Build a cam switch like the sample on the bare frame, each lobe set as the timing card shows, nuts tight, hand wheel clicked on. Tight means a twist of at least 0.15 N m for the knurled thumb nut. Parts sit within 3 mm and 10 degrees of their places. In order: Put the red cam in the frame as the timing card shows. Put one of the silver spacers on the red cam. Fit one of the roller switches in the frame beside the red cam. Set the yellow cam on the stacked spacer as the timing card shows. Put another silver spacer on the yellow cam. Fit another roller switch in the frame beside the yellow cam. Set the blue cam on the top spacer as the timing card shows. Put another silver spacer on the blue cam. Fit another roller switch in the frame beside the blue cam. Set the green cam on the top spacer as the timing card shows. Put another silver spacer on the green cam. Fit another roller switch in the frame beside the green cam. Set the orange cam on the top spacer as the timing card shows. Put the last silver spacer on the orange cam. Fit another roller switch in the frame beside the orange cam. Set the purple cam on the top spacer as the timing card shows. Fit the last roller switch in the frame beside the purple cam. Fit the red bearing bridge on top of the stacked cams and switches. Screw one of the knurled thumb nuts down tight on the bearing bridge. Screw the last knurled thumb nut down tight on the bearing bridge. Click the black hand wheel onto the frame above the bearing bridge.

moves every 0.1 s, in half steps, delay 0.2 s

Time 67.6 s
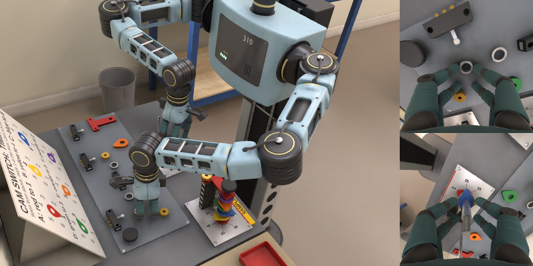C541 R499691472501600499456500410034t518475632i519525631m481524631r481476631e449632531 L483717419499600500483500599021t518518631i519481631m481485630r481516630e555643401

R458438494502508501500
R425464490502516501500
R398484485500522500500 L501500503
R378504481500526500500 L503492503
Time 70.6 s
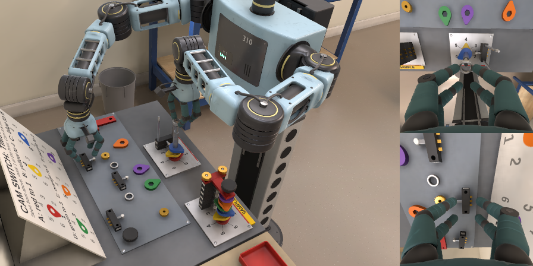C541 R433707461500600500415500447032t518476631i519524631m481524631r481476631e448639535 L503680475500600500447500585021t518517631i519481631m481486630r481515630e541627409

R504498499
hold
hold
R502498501
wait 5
R504504501t500501500i500497499m500496499r500503499 L502504501498500499500
R504512501i500496499r500504499 L502510501496500499500
R504518501498500499500i500498499m500497499r500503499 L502518501
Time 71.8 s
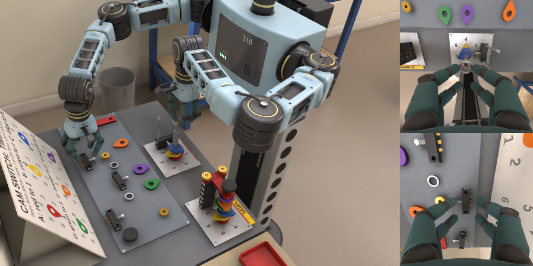C541 R434707461500600500415500447031t518476631i519524631m481524631r481476631e448639535 L503680475500600500447500585021t518517631i519481631m481486630r481515630e541627409

R503522503t500501500i500498500m500497500r500503500 L502526501
R501524503t500501500m500498500r500501500 L502530501
R501526503t500501500i500498500m500498500r500501500 L502530501
R502524501i500501501m500502501r500498501 L504526501
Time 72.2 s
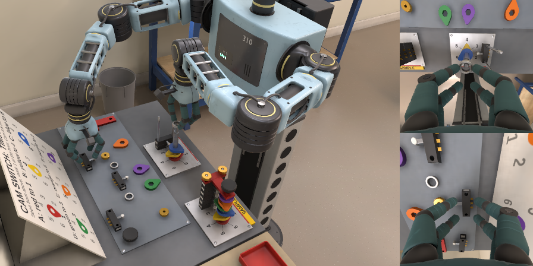C541 R434710461500600500415500447028t518477631i519521630m481520631r481479630e448641535 L503684475501600499447501585021t518517631i519481631m481486630r481515630e540629409

R504520501 L504520501
R504512501 L502514501
R502506501 L502510501
Rm500501500 L502508501
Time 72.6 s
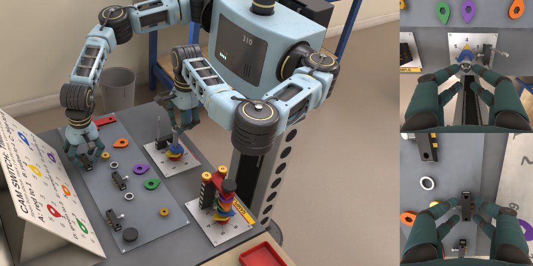C541 R434714461500600500415500447027t518478631i519522631m481521631r481478631e449643535 L503688475501600499447501585021t518517631i519481631m481486630r481515630e540631409

L502508501
hold
hold
hold
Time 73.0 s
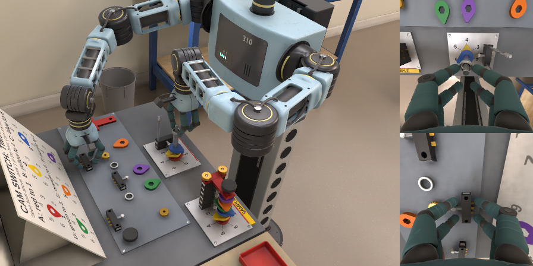C541 R434715461500600500415500447028t518478631i519522631m481522631r481478631e449643534 L503690475500600499447501585021t518517631i519481631m481486630r481515630e540631409

hold
L502512501
L502526501
L502540501
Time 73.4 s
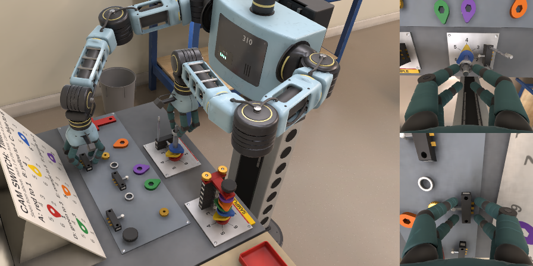C541 R434715461500600500415500447028t518478631i519522631m481522631r481478631e449643534 L503690475500600499447501585021t518517631i519481631m481486630r481515630e540631409

L502548501
L502548501
L504548501
L504538501499500502500
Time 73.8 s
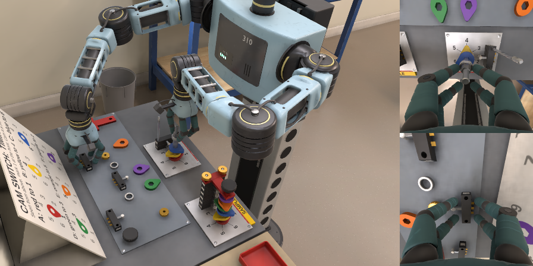C541 R434715461500600500415500447028t518478631i519522631m481522631r481478631e449643534 L503697475501600499447501585021t518517631i519481631m481486630r481515630e540635410

L504530501
hold
L502508501
hold
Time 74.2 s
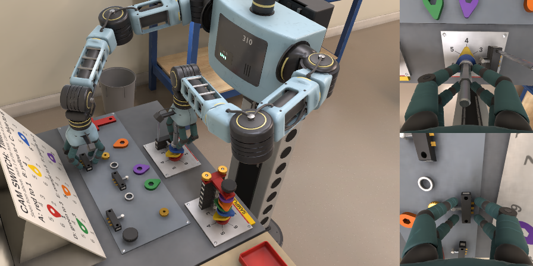C541 R434715461500600500415500447028t518478631i519522631m481522631r481478631e449643534 L503703475500600498447501585021t518517631i519481632m481486630r481515630e540638410

hold
hold
R504500501t500504501i500495500m500494500r500505500 L502496501t500499500i500503499
R504502501 L502492501t500499500i500501500
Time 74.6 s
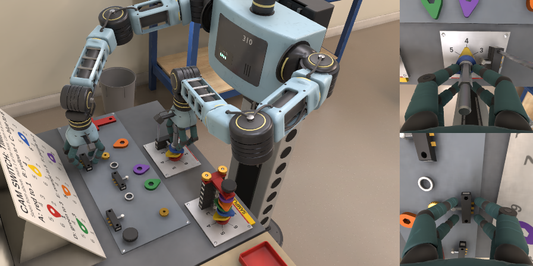C541 R434715461500600500415500447028t518478631i519522631m481522631r481478631e449643534 L503704475500600498447501585021t518517631i519481631m481486630r481515630e540638410

Rt500504501i500495500m500494500r500506500 L502480501t500502500i500498500m500498500r500502500
Rt500506500i500495500m500494500r500506500 L503466499t500504500i500495500m500495500r500504500
R502500501t500506500i500495500m500494500r500506500 L503440499i500496500
Rt500507500i500495500m500497500r500501500 L501416496i500498500m500496501r500504501
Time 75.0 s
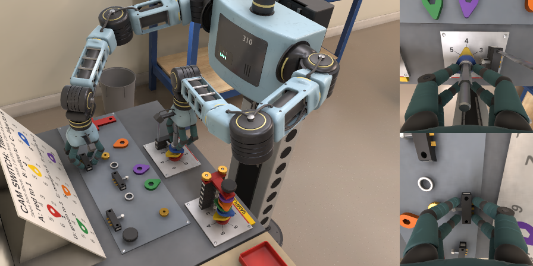C541 R434715461500600500415500447017t518483632i519517631m481516632r481483631e449643534 L503701475500600498447501585024t518519631i519479632m481484630r481517630e540636410

Rt500503498i500496498m500495498r500505498 L501396492m500497501r500503501
R502498501t500506497i500491496m500490496r500510496 L499388483501506498500i500501500m500497501r500503501
R504490501t500507496i500488495m500488495r500512495 L494402462501530498500
R507478504i500489496r500511496 L489424437501556498500
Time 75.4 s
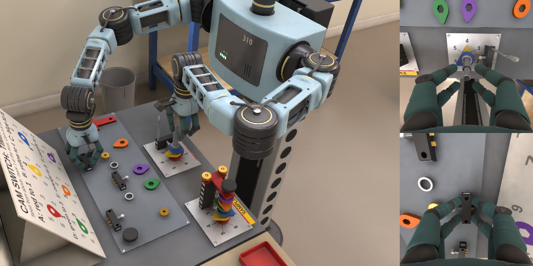C541 R434715461500600500415500447014t518485632i519516632m481515632r481484632e449643534 L503688474499600498447501585029t518522632i519477632m481480631r481520631e541629408

R516462508500502500500 L483452406501588498500
R530448512500504500500t500506498 L481472380500610500500
R546434519500518500500 L477486364500624500500
R561422524500536500500 L476496362500630500500
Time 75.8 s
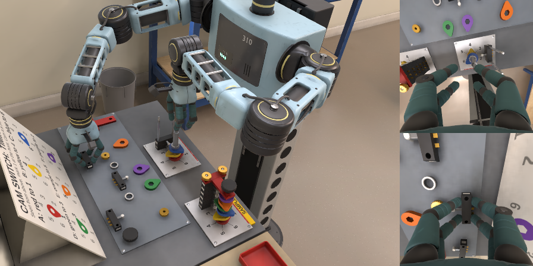C541 R436710462500600499415500448013t518486631i519515631m481515632r481485631e448641537 L500675460500600500488500599028t518522632i519478632m481479631r481521631e550626403

R579412535501558498500e487462540 L477504372498630499500
R592406541503574499500e489456534 L482510389498626499500
R601406546503586499500 L486516420497606501500e529508489
R608408548503590499500 L492518447499580502500e518508491
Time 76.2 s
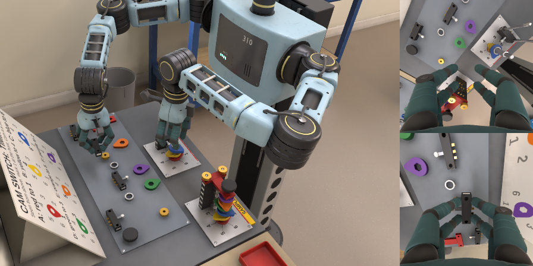C541 R445699465500600499405499467013t518486631i519515631m481515632r481485631e445635544 L496675441500600500550500587028t518522632i519478632m481479631r481522631e560628398

R614414550501592498500 L497514472499548502500e508502496
R620424552501592496500
R625440556501592496500
R627458557503592497500
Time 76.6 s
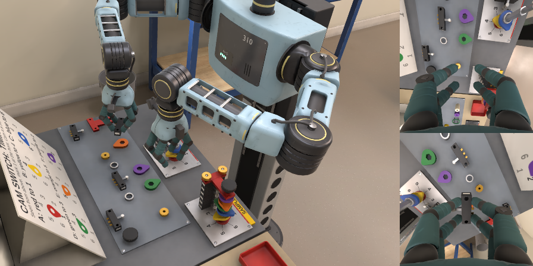C541 R463684473499600499402499517013t518486631i519515631m481515632r481485631e445628549 L495678432500600500582500557028t518522632i519478632m481479631r481522631e563629397

R619476554503592497500
R604490547503588499500
R581500535501574498500
R557506525501556498500
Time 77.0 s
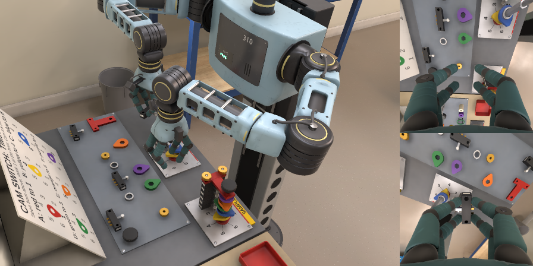C541 R483677482499600499424500564013t518486631i519515631m481515632r481485631e445625548 L495678431500600500583500556028t518522632i519478632m481479631r481522631e563629397

R533506515501534498500
R516504508
hold
hold
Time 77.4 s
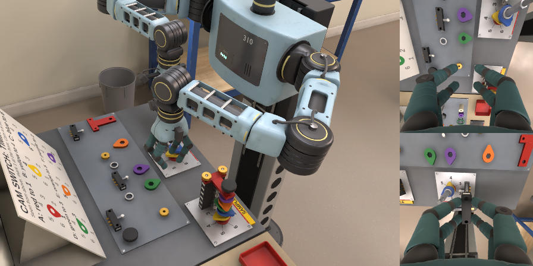C541 R492678486500600499446500584013t518486631i519515631m481515632r481485631e445625546 L495678431500600500583500556028t518522632i519478632m481479631r481522631e563629397

R503500503501500498500
hold
hold
R502498501
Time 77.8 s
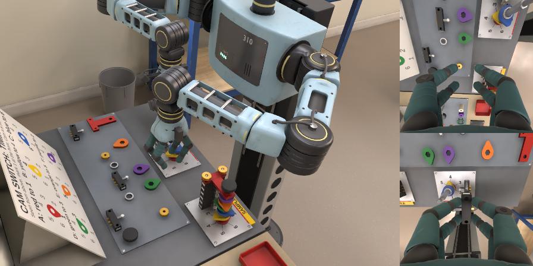C541 R492678486500600500447501585013t518486631i519515631m481515632r481485631e445626546 L495678431500600500583500556028t518522632i519478632m481479631r481522631e563629397

hold
hold
R498506499501498503500
R494514498503498503500
R494518498
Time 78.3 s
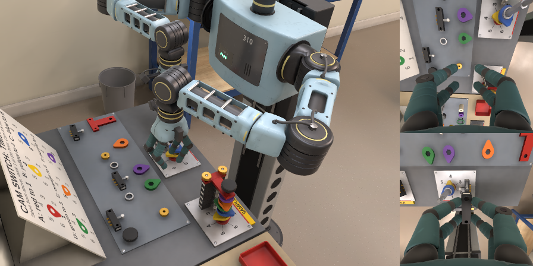C541 R492678486500600500447500585013t518486631i519515631m481515632r481485631e445626546 L495678431500600500583500556028t518522632i519478632m481479631r481522631e563629397

R496516499
R498514499
R500512500
R502512501
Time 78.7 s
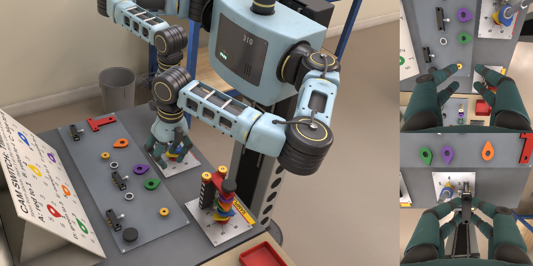C541 R491681485499600501447499585013t518486631i519515631m481515632r481485631e445627545 L495678431500600500583500556028t518522632i519478632m481479631r481522631e563629397

R502514501500500500500
R501514503
R501514503
R502512501
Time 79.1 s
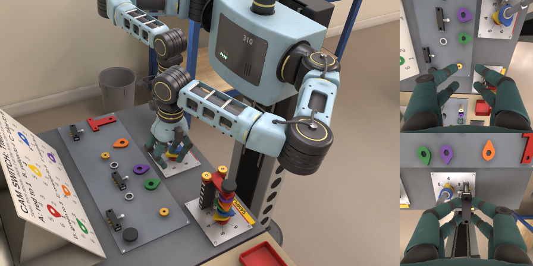C541 R491683485499600501447498585013t518486631i519515631m481515631r481485631e445628545 L495678431500600500583500556028t518522632i519478632m481479631r481522631e563629397

R502512501
R502510501
R501508503
hold
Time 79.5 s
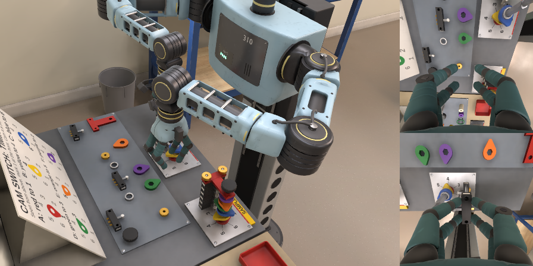C541 R491685485499600501447498585013t518486631i519515631m481515631r481485631e445629545 L495678431500600500583500556028t518522632i519478632m481479631r481522631e563629397

hold
hold
R503502503 L496512507t500504499i500497499m500496500r500504500
R503500505 L489526513
R501500504 L480548523
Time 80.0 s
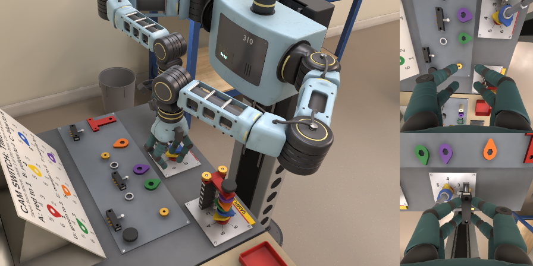C541 R491686485499600501447499585013t519486631i519515631m481514631r481485631e445629545 L495679431500600500583500556029t518523631i519477632m481478631r481522631e563629397

L472568533t500501500
R499500502 L465588541i500499500
R501500498 L461604548
R503500499 L462602546
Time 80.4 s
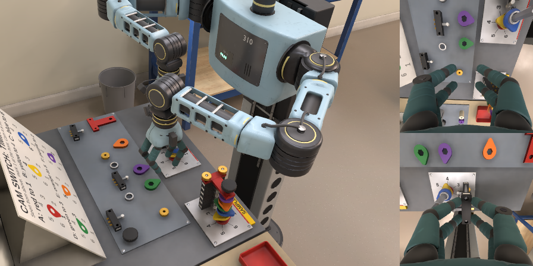C541 R491686486499600501447499585013t519486631i519515631m481514631r481485631e445629545 L490691437500600500583500556035t518526631i519475631m481475631r481525631e557634399

R504500499 L468594540
L478572529499500502500
R506498502 L487552519
R503500503 L495530509
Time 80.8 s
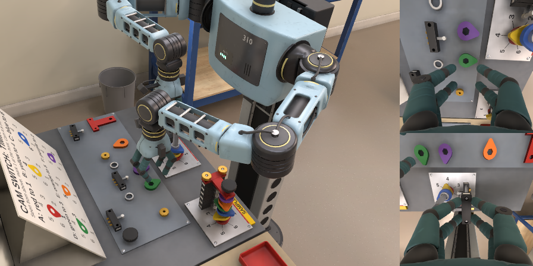C541 R491686485499600501447499585013t519486631i519515631m481515631r481485631e445629545 L484705442501600500583499556035t518526631i519474631m481475631r481525631e550641404

hold
hold
Rt500505498m500488495r500510496
R502500501
